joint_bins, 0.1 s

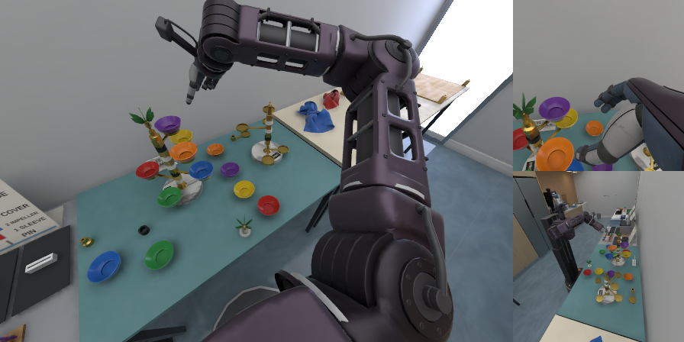R joints 118 54 -97 110 70 -71 105, 557 -166 462, 33 44 -83, 83 -55 4, 57, tips 13 5 104, 20 75 106, 5 75 105, -9 34 55, -18 32 50. Torso joints 681. Base. Head -36 49. Camera 114 -49 659, 53 -38 -76, -58 -81 0

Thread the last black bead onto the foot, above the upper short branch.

135 112 118 127 128 130 145 171 128 128 128 128 128 128 128 128 128 128 128 128 128 128 128 128 128 128 128 128 128
